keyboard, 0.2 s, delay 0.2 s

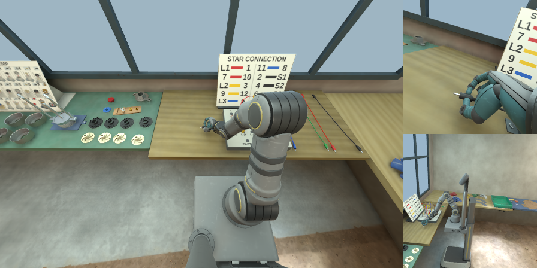R 20 633 453, -50 86 10, 7 -7 99, 3, tips 15 27 91, 19 46 92, 6 38 52. Base. Head 0 57. Camera 664, 0 84 54, 100 0 0

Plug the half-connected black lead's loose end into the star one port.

> d19 r15 s9 i4 q8 l5 x3
